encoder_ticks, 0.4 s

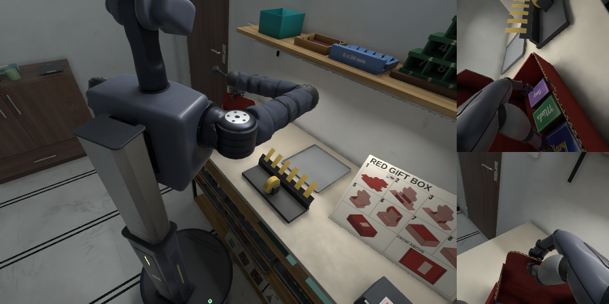R joints 88 25 -94 103 40 -68 103, 594 16 259, 17 33 -93, 98 -13 13, 0, tips 14 46 122, 22 58 124, 5 58 124, -10 43 56, -22 41 51. L joints 63 27 -92 87 81 -32 -47, 525 -18 49, 30 -9 -95, 8 99 -7, 96, tips 15 12 123, 24 -106 124, 6 -107 125, -10 -40 66, -22 -39 59. Torso joints 780. Base. Camera -355 -392 807, 68 30 -67, 42 -91 2
3048,2334,975,3224,2506,1278,3219,0,14,46,122,22,58,124,5,58,124,-10,43,56,-22,41,51,2762,2358,1003,3033,2968,1684,1517,96,15,12,123,24,-106,124,6,-107,125,-10,-40,66,-22,-39,59,780,0,0,2048

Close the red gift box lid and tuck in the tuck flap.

3047,2334,974,3222,2506,1280,3218,0,17,72,107,20,41,117,6,44,117,-10,44,55,-21,41,51,2738,2343,1001,2996,2978,1698,1482,96,15,12,123,23,-107,124,6,-107,125,-10,-40,66,-21,-40,59,780,0,0,2048
